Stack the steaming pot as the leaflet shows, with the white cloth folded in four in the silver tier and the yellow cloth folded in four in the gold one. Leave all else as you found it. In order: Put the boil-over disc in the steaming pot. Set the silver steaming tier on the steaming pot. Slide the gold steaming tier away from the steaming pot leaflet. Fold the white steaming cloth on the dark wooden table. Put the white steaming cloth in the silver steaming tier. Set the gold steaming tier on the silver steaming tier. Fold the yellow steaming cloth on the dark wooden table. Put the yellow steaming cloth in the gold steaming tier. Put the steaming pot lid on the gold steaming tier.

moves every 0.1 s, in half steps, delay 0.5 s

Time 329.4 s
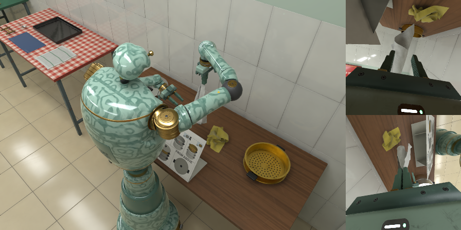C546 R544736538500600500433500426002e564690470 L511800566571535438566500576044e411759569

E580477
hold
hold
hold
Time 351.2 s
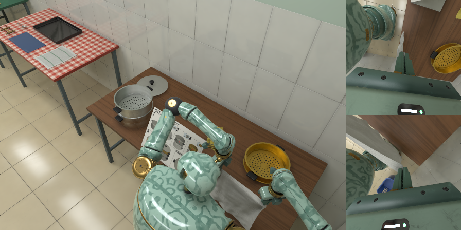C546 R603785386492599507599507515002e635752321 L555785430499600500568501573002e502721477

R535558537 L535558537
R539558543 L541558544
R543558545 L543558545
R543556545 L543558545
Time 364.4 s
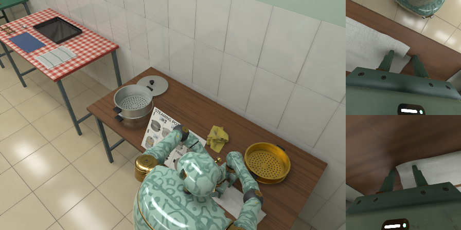C546 R579864456488598485568497427046e593793395 L559865440503600498416504554050e510774481

R510508489 L515506492499500497490
R508508488500500500491 L511506492498500499490
R508508488 L510506494498500499490
R507508490499500502494 L510506494500500500493
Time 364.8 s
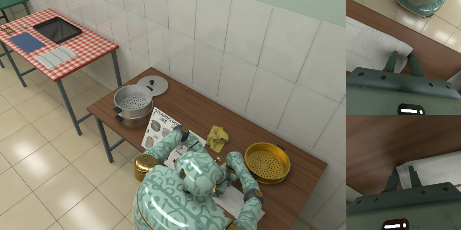C546 R580864456488598485568496427029e594793395 L560865440503600499416503554034e511774481

R509508491497500501494 L508506493500500500493
R506508492 L505506494
R505510494 L504506497500500500495
hold
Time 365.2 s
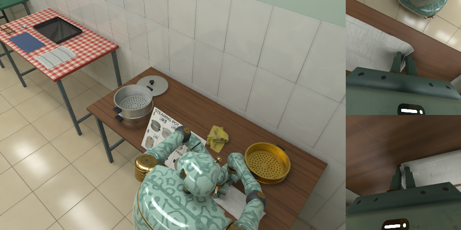C546 R581864454489598484568496427012e596793393 L563865438504600498416504554013e513775480

hold
hold
R503500495 L498496499500502500500
R503486495 L498482499503506499500
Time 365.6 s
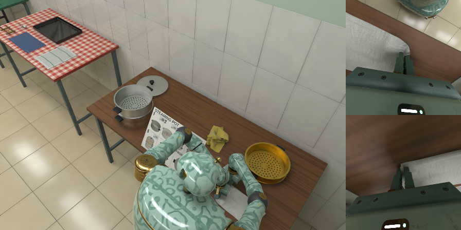C546 R582864453489598484568496427008e598794392 L564865437504600498416504554004e514775478

R503458499 L500456500507512495500
R500434500502500501500 L498432499512518493500
R500420500e532456498 L496420498516524490500
R502420501 L497422496516526490500
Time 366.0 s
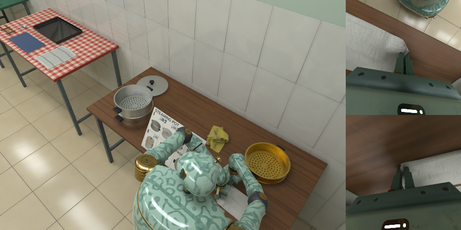C546 R583864452489598484568496427008e598794392 L564865437504600498416505554002e514775478

R502436501 L498438499512520493500
R500456500 L498458499507514495500
R500480500 L499480497504506497500
hold
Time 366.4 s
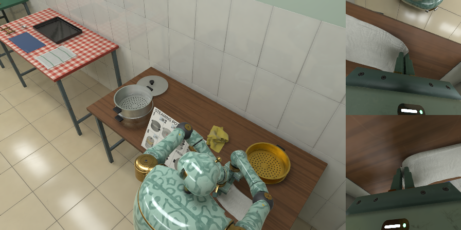C546 R583856452489598485568496427008e602790391 L564856437508600503421505561002e514768480

R500500500
hold
hold
hold
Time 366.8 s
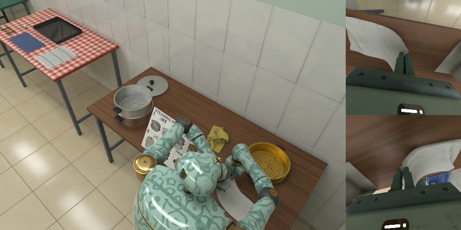C546 R583841452488598485568497427008e607782391 L564841436516598510433503574002e514758481

L498500499
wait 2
R499484497502504501500 L498486499500504500500
R502466496502506501500 L497468501500506500500
R503442495500508500500 L497442501500510500500
R502422492498512499500 L496422503500512500500
R502410492500516500500 L496410503500514500500
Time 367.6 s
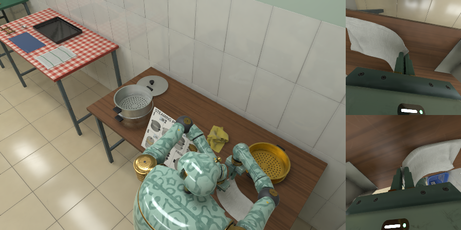C546 R584841453488598484568496427008e607782391 L564841436516598511432503574002e514757481

R504406491499516502500 L495406502500516500500
R505404489499516502500 L495406502500516500500
R503408490500518500500 L496410503500518500500
R504420487498524499500 L496418505501524503500
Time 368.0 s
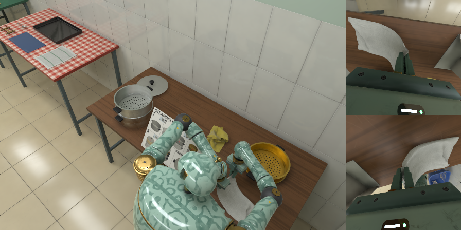C546 R584836452487598486566497425008e610778390 L564836436516598510435503576002e512752482

R504432482497530501500 L494432508501532503500
R505444480499538502500 L494444513500538500500
R506452478500542500500 L495452515501542498500
R502456477498544499500 L497456516500544500500
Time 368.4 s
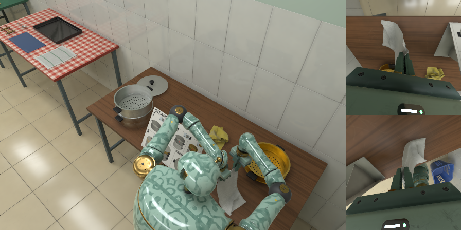C546 R585813450485598488555498417008e615764388 L563814437518598508445504583002e506738483

R501456474498546499500 L497456514500546500500
R501456474499544502500 L500458513500546500500
R499456475499544502500 L502458514500546500500
R496454476500546500500 L502456514500546500500
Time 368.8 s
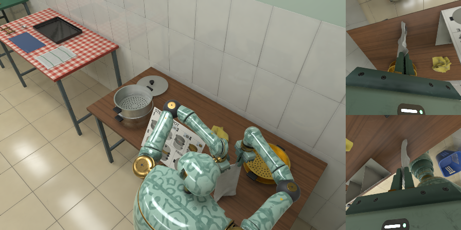C546 R586798446483598491534497406008e619752384 L561798439519598503466503594002e498731484

R493454477500546500500 L502456514501544498500
R492456476500544500500 L506456514501546498500
R492456476500544500500 L507456512500546500500
R493458479499542502500 L508458511500542500500
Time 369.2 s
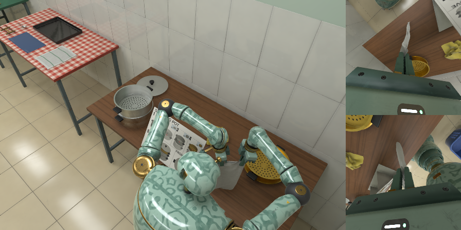C546 R586788441481598497500497400008e623743376 L561788442519598497500503600002e493732487

R490462480497538501500 L509462509501540498500
R492470485498530499500 L508472506501530498500
R494480490500520500500 L505482504500520500500
L501490503
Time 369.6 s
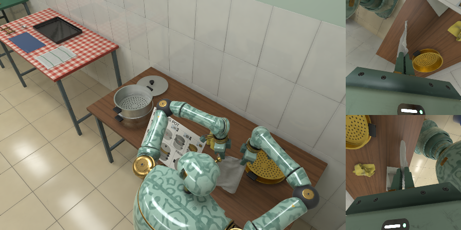C546 R585779436481598504469498405008e625734368 L562779445517598491531503595002e491733487

hold
hold
R498498499
R498498499500500500500
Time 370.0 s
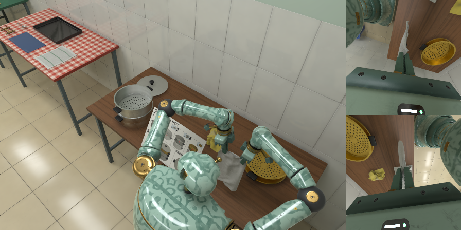C546 R583770432483598509440497420008e624726363 L564770448514598486561503579002e493733486

hold
hold
hold
hold
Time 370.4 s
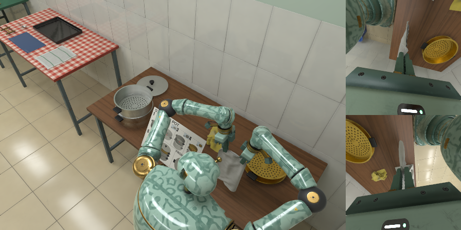C546 R583769431483598510436497423008e624725362 L564769448513598485564503577002e494732486

R499496497 L501496498
R499486497e496488498 L499486497e500488496
R499472497e496478498 L497472496e495470493
R496460498e495470497 L497460496503502499500e492454489
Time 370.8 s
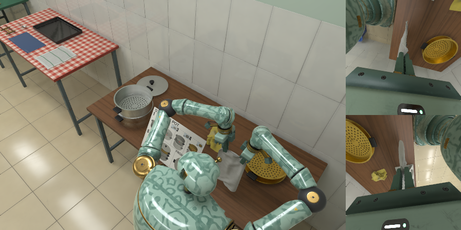C546 R583769431483598510436497423008e624725362 L564769448513598485564503577002e494732486

R496452498e492464498 L497452496e493448488
R499446497e490460497 L499446497e494446486
R500450500e491462496 L500450500e494452488
R500462500e495468497 L500462500e495462491
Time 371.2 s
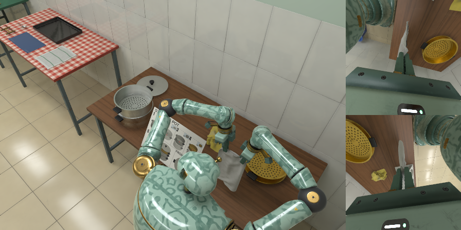C546 R583768431483598510436497423008e623723361 L564768448513598485564504577002e494731486

R500464500e495468497 L500464500e495462493
R500462500e495464497 L500462500e495460493
R500458500e493462497 L500456500e495458491
R498462499501500498500e495466497 L500460500e496462494
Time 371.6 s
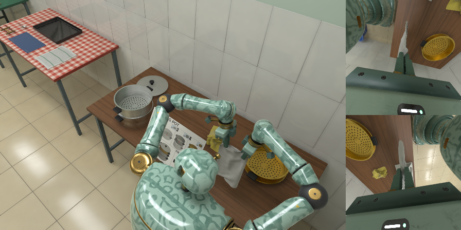C546 R583757431483598510437497423008e622715361 L564757448513598486564502576002e492720483

R498462499e495466497 L500464500e496462494
R500460500e495464497 L500462500e496460494
R500462500e496466500 L498462499e496460494
R500462500e496466500 L500462500e498462495
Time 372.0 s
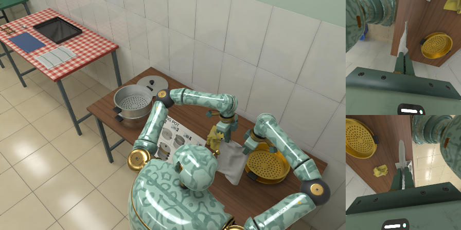C546 R583748431483598510436497423008e620708360 L564748448513598486564503576002e491711481

R500466500e496468498 L500466500e498464495
R500480500499500502500e500478500 L500478500e498474499
R500492500e502492501 Le500490500
hold
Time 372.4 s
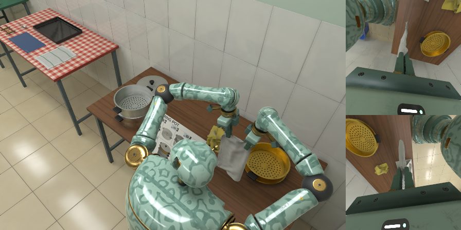C546 R583739431484598510436498423008e619700360 L564740448513598486564503576002e491702479

L500500500
hold
L499496497500500500500
hold
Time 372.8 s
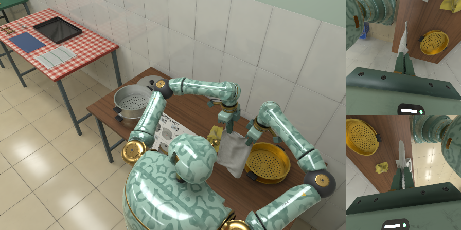C546 R583733431483598510437497423008e618693360 L564733448513598486564503577002e490694478

hold
hold
hold
hold
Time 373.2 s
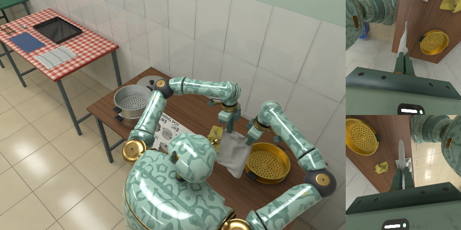C546 R583733431483598510436497423008e618693360 L564733448513598486564503577002e491694478

hold
B500503500
B500507500
B500512500
B500517500
B500522500
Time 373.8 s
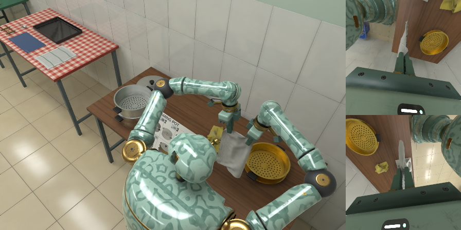C546 R583733431483598510436497423008e618693360 L564733448513598486564503577002e491694478

L497500501 B500527500
B500531499
B500536499
B500540500
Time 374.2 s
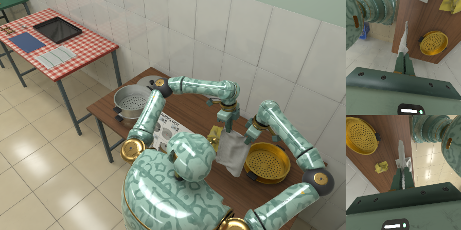C546 R581733433483598510436497423008e616693362 L563733450513598486564503577002e488694480

B500543500
B500546500
B500549500
B500551500
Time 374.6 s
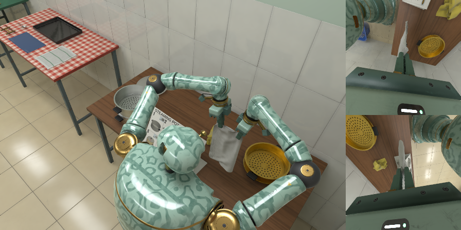C546 R573733441483598510436497423008e608693370 L554733458513598486564503577002e480694488

B500554499
B500556499
B500557500
B500557500
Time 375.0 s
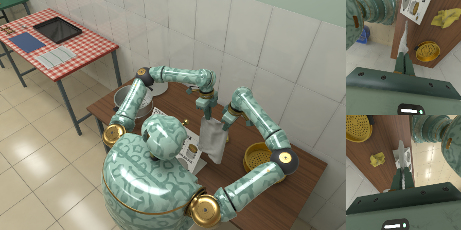C546 R559733454483598510436497423008e593693383 L540733471513598486564503577002e466694501

B500558500
B500558499
B500557499
B500557500
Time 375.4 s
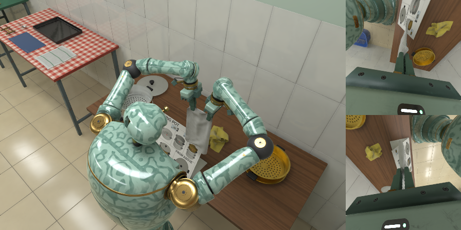C546 R541733470483598510436497423008e576693399 L523733487513598486564503576002e449694518

B499556500
B499553500
B500550500
B500549499
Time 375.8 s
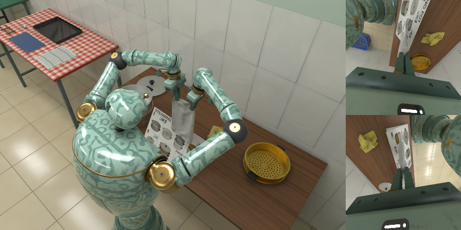C546 R522733488483598510436497423008e557693416 L504733505513598486565503576002e430694535

B500546499
B500542500
B500539500
B500535500
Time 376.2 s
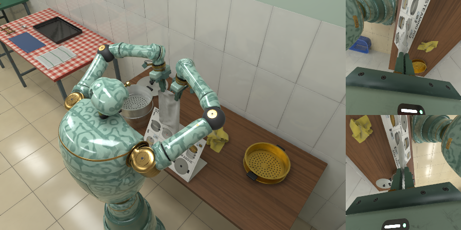C546 R504733505483598510436497423008e539693433 L485733522513598486565503576002e412694552

B500530500
B500526500
B500522500
B500516500
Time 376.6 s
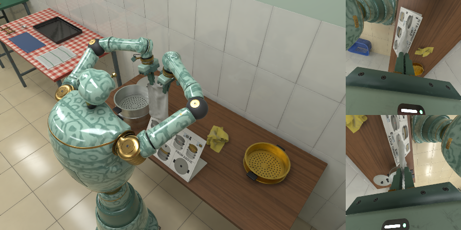C546 R489733519483598510436497423008e524693447 L470733536513598486565503576002e397694566

B500511500
B500507500
B500504500
B501508500
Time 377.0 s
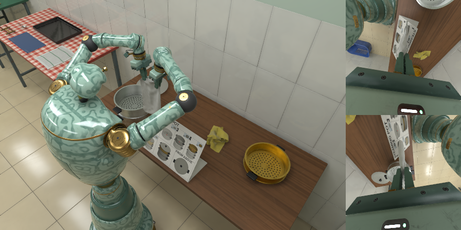C546 R479733528483598510436497423008e513693456 L460733545513598486565503576002e387694575

B503517500
B505528499
L494500508498500499500 B506537500
B507545500
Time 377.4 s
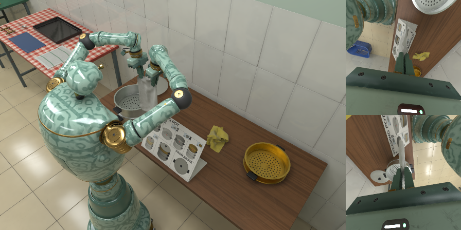C546 R475733532483598510436497423008e509693460 L456733549513598486565503576002e383694579

B508551500
B509555499
B509556499
B509556500
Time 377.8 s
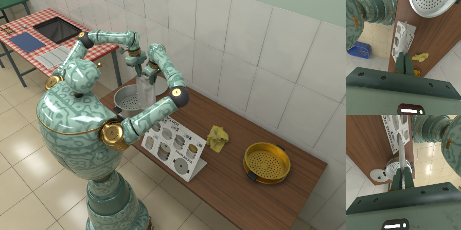C546 R471732536483598511436497423008e505693466 L452733554512598486565503576002e378694585

L498498499 B509554500
B508550500
B507543500
B506536500
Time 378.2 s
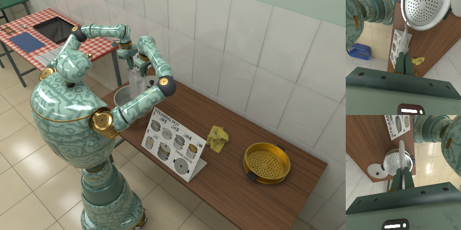C546 R457733555483598510436497423008e491693484 L438733572513598485565503576002e365694603

B504527500
B502517500
hold
hold
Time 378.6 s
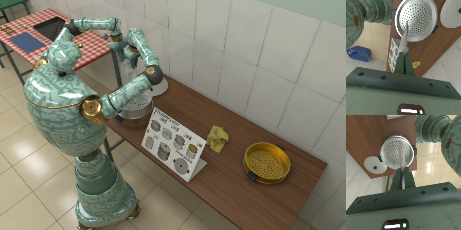C546 R442733575483598510436497423008e476693503 L423733592513598485565503576002e350694622

hold
hold
hold
hold
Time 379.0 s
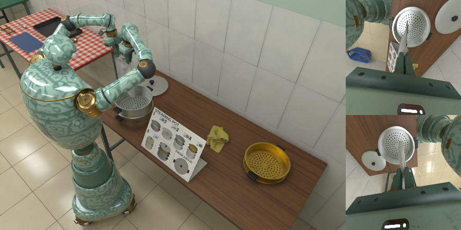C546 R434733584483598510436497423008e469693513 L416733602513598485565503576002e342694632

hold
hold
hold
hold
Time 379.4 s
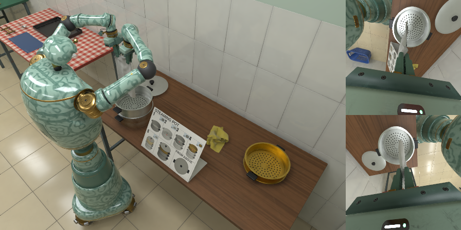C546 R435733584483598510436497423008e469693513 L416733601512598485565503576002e342694632

hold
hold
hold
E512498
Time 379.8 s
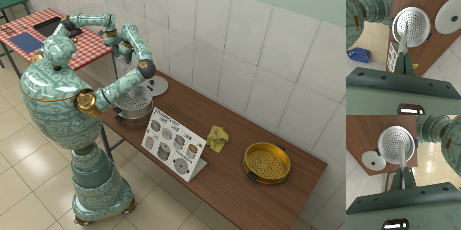C546 R434733584483598510436497423008e469693513 L416733601513598485565503576002e342694632

E538493
E570488
E591484
E591484
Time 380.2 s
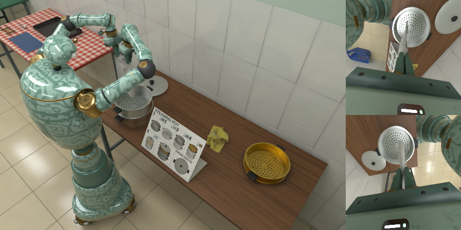C546 R434733584483598510436497423008e469693513 L416733601513598485565503576002e342694632

E569488
hold
hold
hold
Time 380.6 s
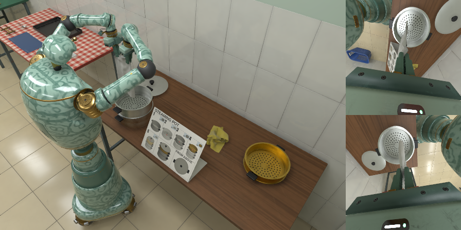C546 R434733584483598510436497423008e469693513 L416733601513598485565503576002e342694632

hold
hold
hold
hold
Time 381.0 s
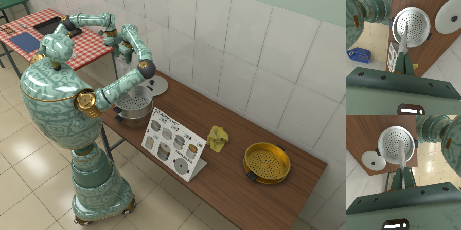C546 R434733584483598510436497423008e469693513 L416733601513598485565503576002e342694632

R495512496 L495512496
R487528492 L487530492
R477550490 L477552490
R472568486 L473570488500498500500
R475578486 L476582488
R483582490 L482584489
